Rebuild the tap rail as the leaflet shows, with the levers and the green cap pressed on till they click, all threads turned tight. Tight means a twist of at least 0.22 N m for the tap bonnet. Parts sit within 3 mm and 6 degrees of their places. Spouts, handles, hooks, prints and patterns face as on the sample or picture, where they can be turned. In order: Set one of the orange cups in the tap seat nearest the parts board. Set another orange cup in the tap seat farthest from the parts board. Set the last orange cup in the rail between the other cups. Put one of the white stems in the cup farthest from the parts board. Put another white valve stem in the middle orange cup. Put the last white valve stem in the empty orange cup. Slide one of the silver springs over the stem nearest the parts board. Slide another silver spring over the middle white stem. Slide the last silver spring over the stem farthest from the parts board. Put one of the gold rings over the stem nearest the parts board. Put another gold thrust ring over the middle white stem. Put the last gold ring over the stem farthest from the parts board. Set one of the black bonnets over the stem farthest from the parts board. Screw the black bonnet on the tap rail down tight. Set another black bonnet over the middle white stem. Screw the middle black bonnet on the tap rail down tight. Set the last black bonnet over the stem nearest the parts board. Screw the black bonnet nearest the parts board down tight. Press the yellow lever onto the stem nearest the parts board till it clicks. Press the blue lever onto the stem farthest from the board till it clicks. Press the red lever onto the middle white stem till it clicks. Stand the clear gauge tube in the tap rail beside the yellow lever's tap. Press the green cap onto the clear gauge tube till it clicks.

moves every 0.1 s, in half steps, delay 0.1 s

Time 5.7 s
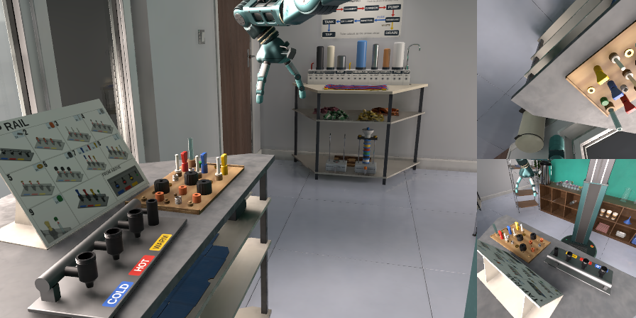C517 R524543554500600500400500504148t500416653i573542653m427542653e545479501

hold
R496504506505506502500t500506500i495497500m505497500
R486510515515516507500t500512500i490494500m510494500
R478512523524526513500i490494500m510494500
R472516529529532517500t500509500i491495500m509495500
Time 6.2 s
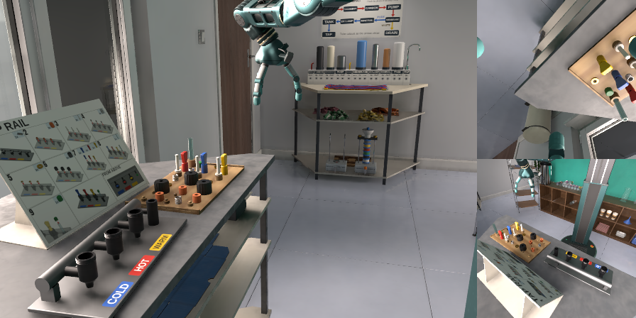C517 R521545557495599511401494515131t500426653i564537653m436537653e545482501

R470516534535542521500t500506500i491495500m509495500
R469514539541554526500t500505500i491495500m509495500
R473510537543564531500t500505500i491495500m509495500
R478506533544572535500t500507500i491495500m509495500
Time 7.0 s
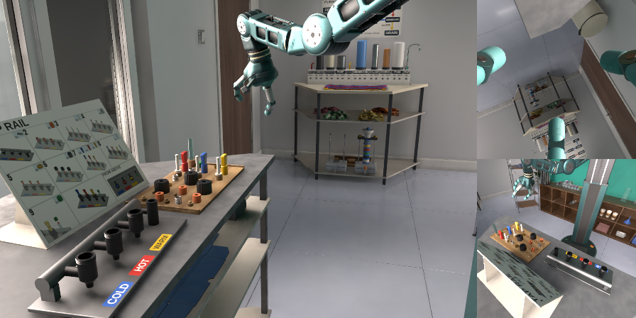C517 R514548570498571570469433567088t500443653i543525653m457525653e549505490

R521506469516586545500t500508500i490494500m510494500
R524510453510586547500t500508500i489494500m511494500
R523516439502584548500t500511500i489494500m511494500
R523522426495584551500t500512500i495497500m505497500
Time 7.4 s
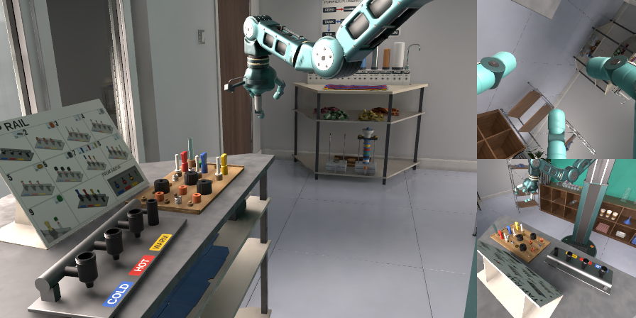C517 R519550560520569570537429560063t500453653i531518653m469518653e554516482

R516524414488584551500t500512500i496497500m504497500
R511526400481582549500t500509499i498499499m502499499
R502522393475576549500t500512496i482490493m518490493
R497518389470572547500t500503500i499499500m501499500
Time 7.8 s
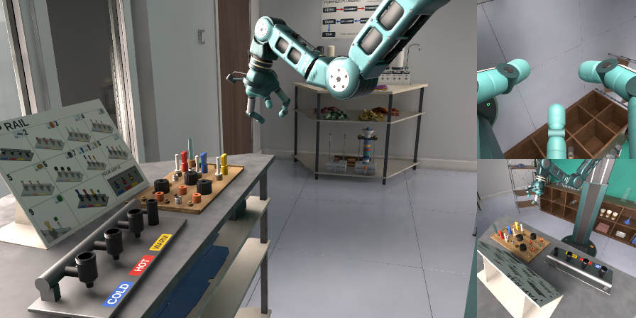C517 R521555538525586544587460528044t500467652i525514652m475514652e561526472

R490512395469564543500t500505499i494497498m506497498
R487508403468554537500t500500502i508505503m492505503
R486502414471544532500
R487498428473534525500t500499501
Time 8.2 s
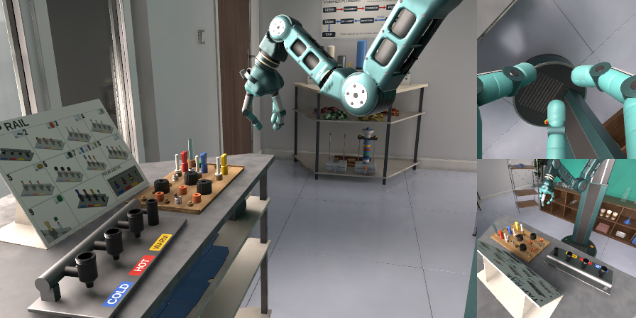C517 R518557516511598515599490494041t500470652i524514652m476514652e567532464

R488496443477526519500
R490494455482520515500
R494496470487512511500
R498498488
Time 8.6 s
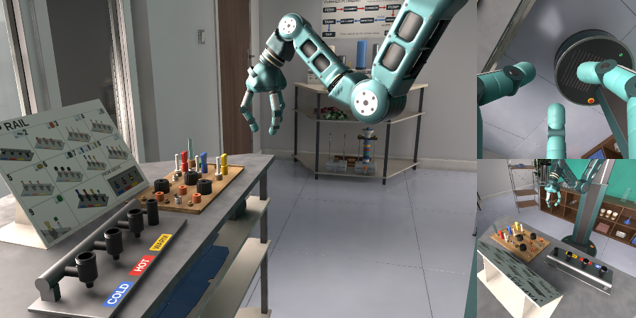C517 R515556505500600501598500479045t500469653i527515652m473515652e570535460

R501500497498502501500
hold
hold
B500500496
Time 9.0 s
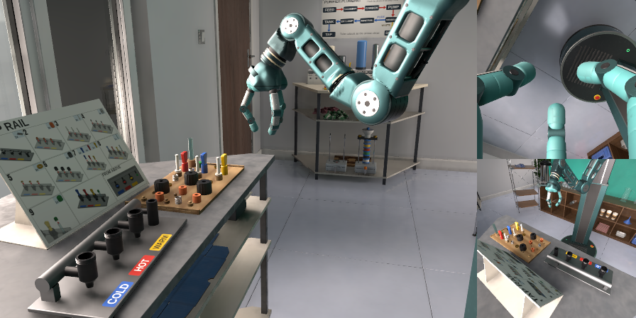C517 R516556505500600500598500478045t500469653i527515652m473515652e570535460

B500500486
B500500471
R501500504 B500500457
B500500446
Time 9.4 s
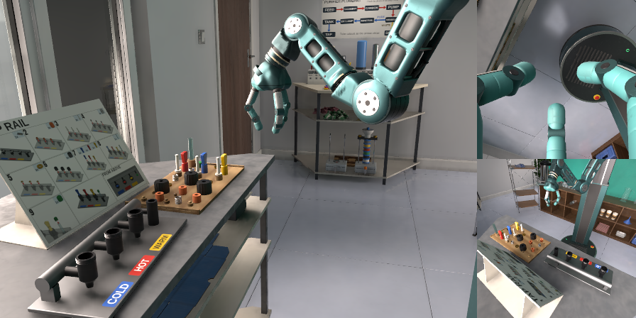C517 R521556513500600500596500471045t500469653i527515652m473515653e572535464

B500500437
B500500431
B500500427
B500500427
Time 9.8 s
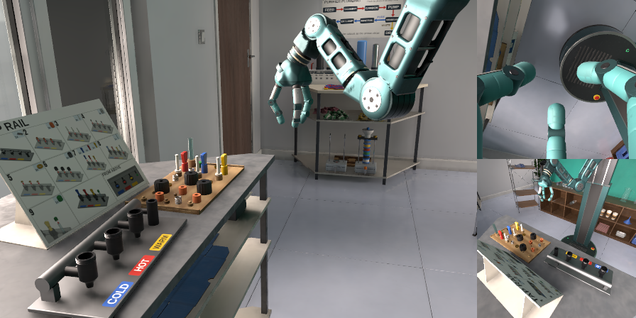C517 R540556530500600500588500452045t500469653i527515652m473515653e579535471

R501500502 B500500430
B500500435
B500500442
R499500499 B500500452
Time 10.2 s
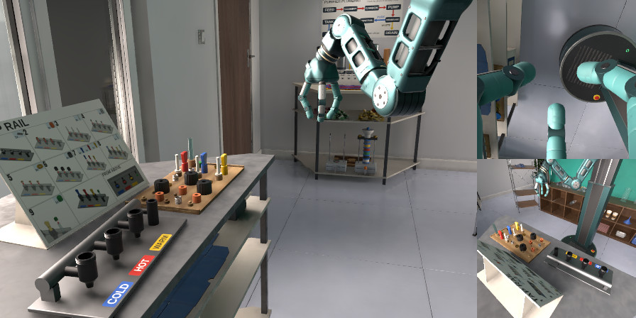C517 R561556543499600500576500435045t500469653i527515653m473515653e588535478

B500500465
B500500479
R497500497 B501500492
B507500500
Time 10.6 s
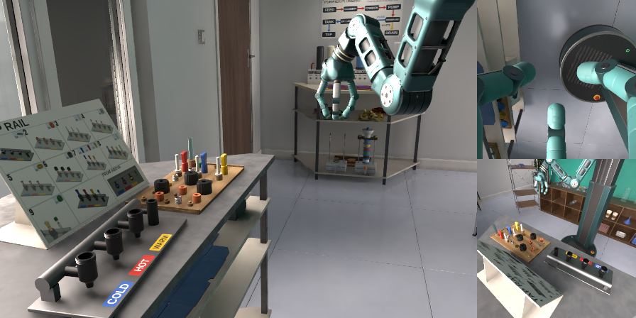C517 R569556546499600500571500430045t500469653i527515653m473515653e591535479

B518500501
B530500501
B540500501
B550500501
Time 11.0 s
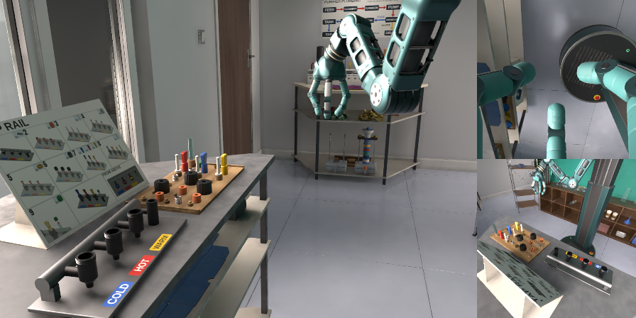C517 R559556552499600500571501430045t500469653i527515653m473515653e581535486

B557500500
B561500500
B564500500
B565500501
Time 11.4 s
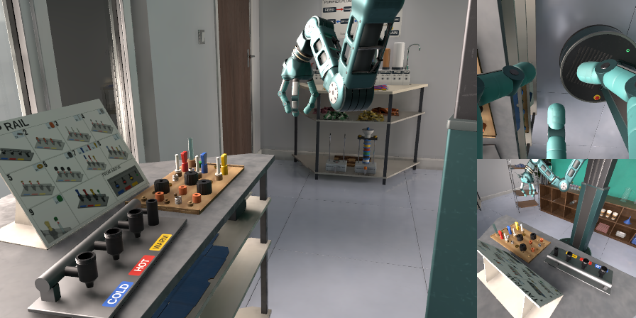C517 R537556567499600500571500430045t500469653i527515653m473515653e559535501

B562500501
B558500500
R501498498 B552500500
B544500500
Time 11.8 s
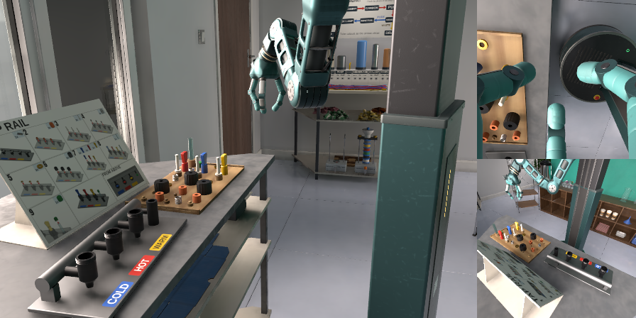C517 R515557582500600500571500430045t500469653i527515653m473515652e538535515

B534500500
B523500500
B511500500
B502500506
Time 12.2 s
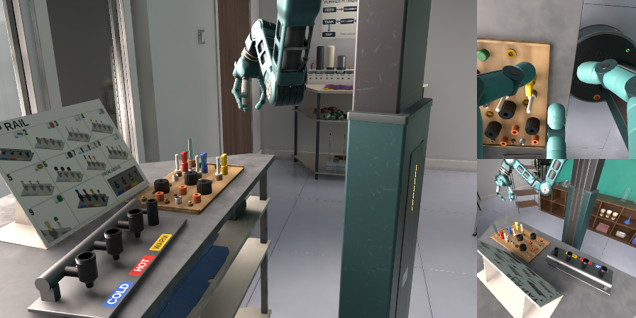C517 R505557589500600500572500430045t500469653i527515653m473515653e529535521

B499500519
B499500535
R496500499 B500500550
B500500560
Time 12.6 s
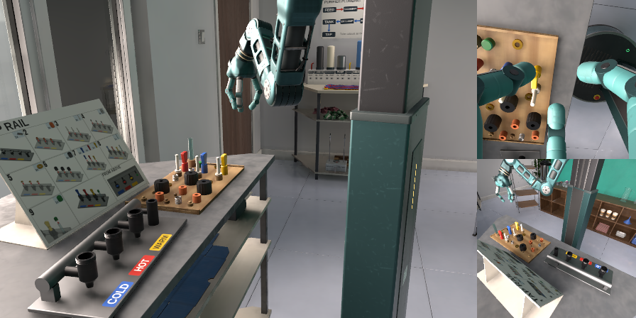C517 R496556583499600500578500437045t500469653i527515653m473515652e525535519

B500500567
B500500568
B500500566
B500500559
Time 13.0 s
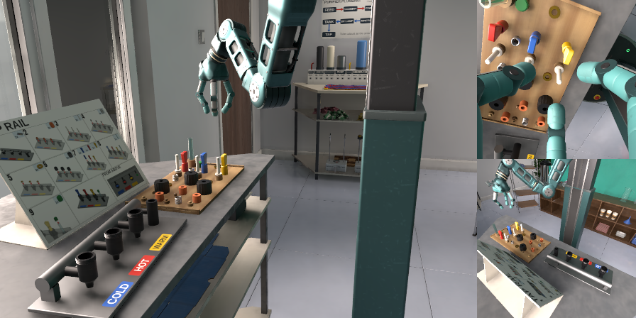C517 R475556569500600500589500454045t500469653i527515653m473515653e516535512

B500500549
B500500535
B500500518
R503500501
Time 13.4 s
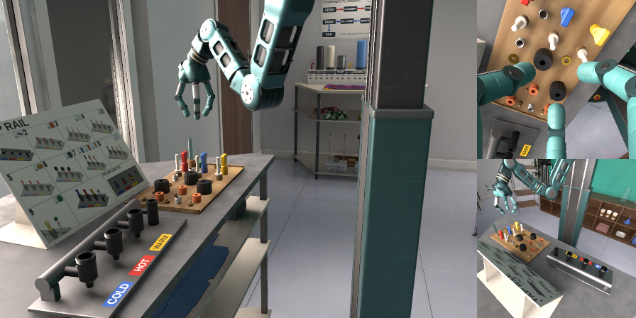C517 R465556560500600500594500465045t500469653i527515653m473515653e512535508

R504500503
hold
hold
hold
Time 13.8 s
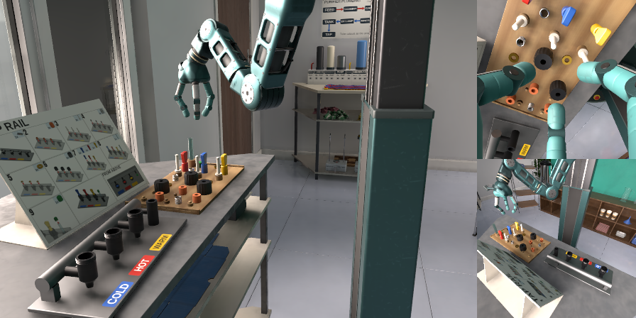C517 R465556561500600500594500465045t500469653i527515653m473515653e513535508

hold
R501510484500498500500t500505500i496497500m504497500
R502524465
R503538442500496500500t500502500i498499500m502499500
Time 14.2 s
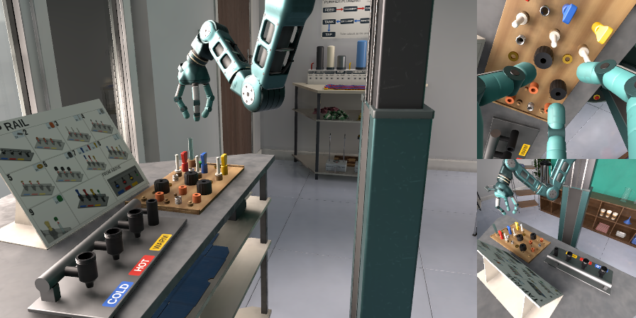C517 R465559557500600500594500465039t500472653i524514653m476514653e514536505

R501548425500492500500t500510497i487492495m513492495
R502554418500492500500t500501500i499499500m501499500
R504556417500492500500t500509497i489494496m511494496
R504556417500492500500t500497501i505503502m495503502
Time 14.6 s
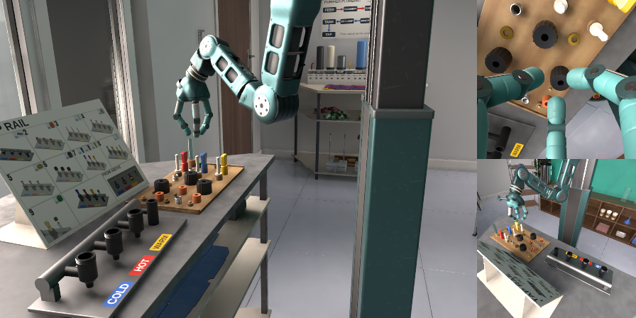C517 R466570540500600500596500471026t500477651i518510651m482510651e522541490

R502556418500492500500t500497501
R501556416500494500500
R501556416500494500500
R503558419498492501500
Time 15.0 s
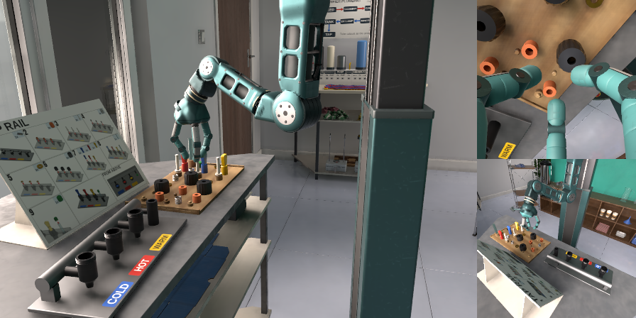C517 R466583522500600500597500476034t500475652i522513652m478513652e533542478

R505556427498492501500
R503548451
R500538475500496500500
R500522491
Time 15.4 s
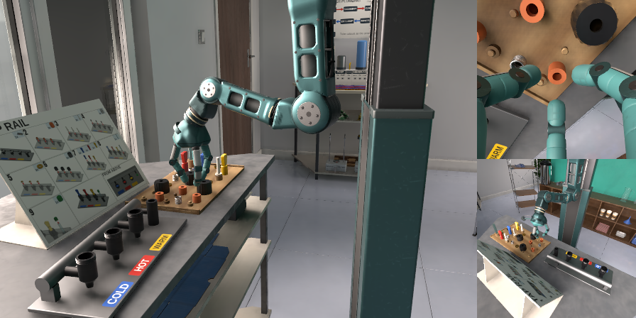C517 R467593510500600500598500480034t500475652i522513652m478513652e541541474

R499508498
hold
hold
R506502494
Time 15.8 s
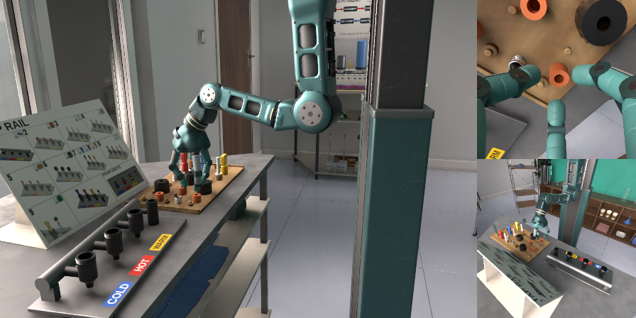C517 R467594510500600500598500481034t500475652i522513652m478513652e541541474

R511506490500498500500
R507518492
R501528497
R500530500
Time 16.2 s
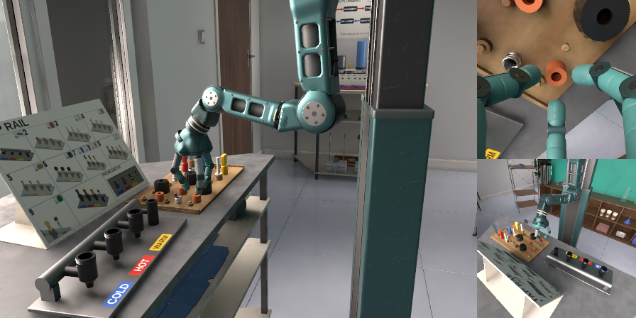C517 R468598508500600500598500482034t500475652i522513652m478513652e543541473

R500524500
R500514500
hold
hold
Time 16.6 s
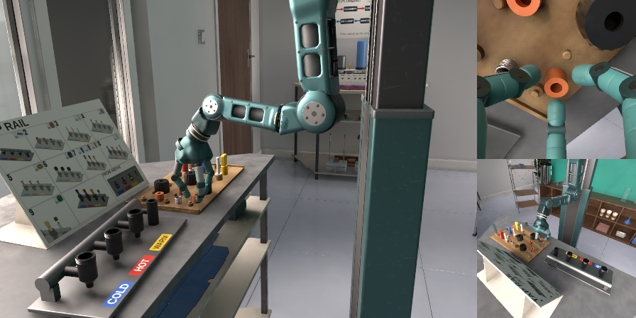C517 R468601508500600500598500482034t500475652i522513652m478513652e543541473

Rt500503500i498499500m502499500
Rt500505500i496498500m504498500
hold
Rt500505500i496498500m504498500
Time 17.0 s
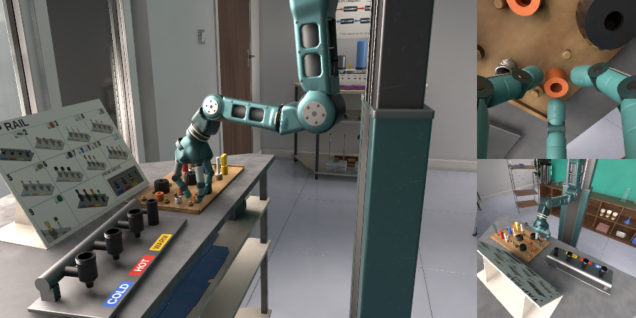C517 R468601508500600500598500482028t500479652i519511652m481511652e543541473

Rt500505500i496498500m504498500
Rt500505500i496498500m504498500
Rt500505500i496498500m504498500
Rt500501500i498499500m502499500
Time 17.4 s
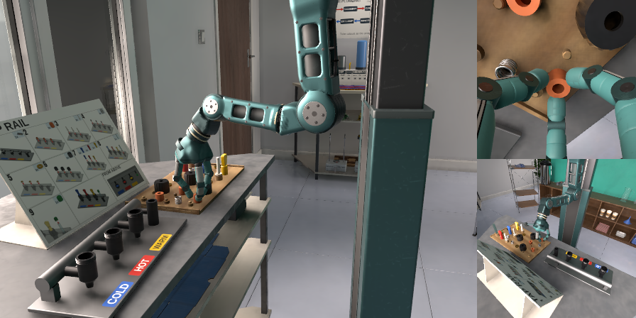C517 R468601508500600500598500482020t500483653i516509653m484509653e543541473

Rt500504498i495497497m505497497
Rt500507496i490494494m510494494
R500498500t500511494i486492492m514492492
R500482500500498500500t500510495
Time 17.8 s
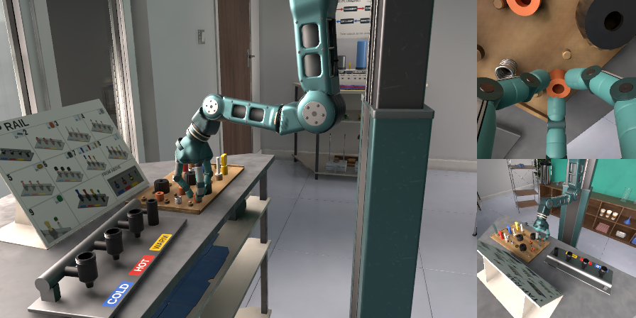C517 R468601508500600500598500482017t500485652i515509652m485509652e543541473

R498462496500494500500
R490444481500484500500
R479434461500476500500m512493494
R469444442500474500500
